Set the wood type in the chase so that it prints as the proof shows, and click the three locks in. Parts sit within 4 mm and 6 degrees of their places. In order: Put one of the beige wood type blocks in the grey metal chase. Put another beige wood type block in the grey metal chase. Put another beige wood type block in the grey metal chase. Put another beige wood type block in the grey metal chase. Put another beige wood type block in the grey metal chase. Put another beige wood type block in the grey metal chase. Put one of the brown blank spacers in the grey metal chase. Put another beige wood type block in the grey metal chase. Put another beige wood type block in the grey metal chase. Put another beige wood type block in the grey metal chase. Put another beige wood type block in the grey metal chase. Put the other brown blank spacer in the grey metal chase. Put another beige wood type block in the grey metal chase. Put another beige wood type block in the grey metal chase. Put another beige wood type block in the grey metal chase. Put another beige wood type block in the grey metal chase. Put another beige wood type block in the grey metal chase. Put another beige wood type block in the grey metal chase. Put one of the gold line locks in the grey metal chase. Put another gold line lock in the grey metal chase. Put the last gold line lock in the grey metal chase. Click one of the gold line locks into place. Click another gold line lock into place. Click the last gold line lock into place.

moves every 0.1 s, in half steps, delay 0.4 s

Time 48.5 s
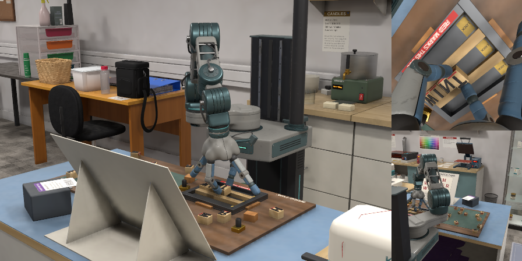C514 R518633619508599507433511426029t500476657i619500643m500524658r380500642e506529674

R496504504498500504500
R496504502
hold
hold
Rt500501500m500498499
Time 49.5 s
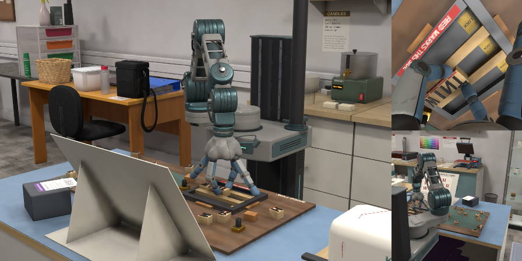C514 R518635620500600498433498426029t500477657i619500643m500525658r380500642e509527678

R500484500t500498500i502500498m500503500r498500499
R498478502500502500500i503500497m500502500r497500498e496496516
R484470512500504500500i504500497r497500497
R463466525500508500500i503500497
R433472544500516498500r498500498
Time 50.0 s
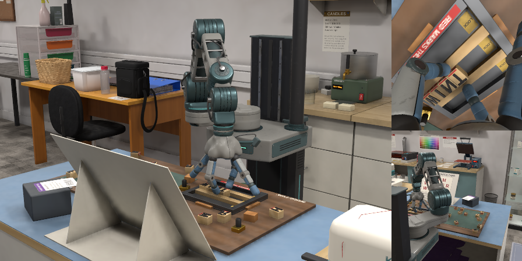C514 R518634620500600498433498426037t500472657i620500642m500528658r380500642e508526679

R408482564502522498500
R390492575502526500500i501500499
R384498577502526500500
R382500577500528500500
R382500579500528500500
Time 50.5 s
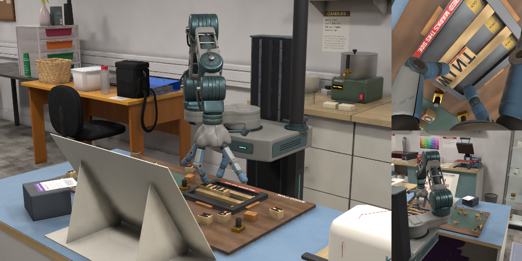C514 R505627629500600498425499434040t500471657i623500639m500530658r376500639e502521691

R382498579502528500500
R384500579502528500500e461502553
R384500579502526500500e461506551
R382500579502526500500
R382500577502528500500
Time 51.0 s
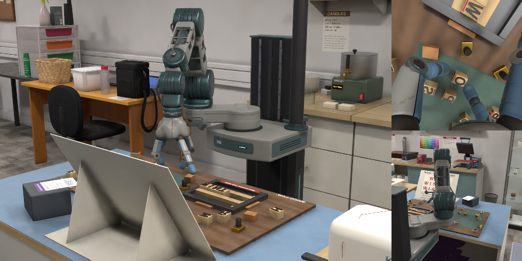C514 R474626650500600498411499455040t500471657i624500638m500530658r376500638e490518707

R384500577502528500500
R382500579500528502500
R384500579500528502500
R390500573502526502500
R398500567502524500500
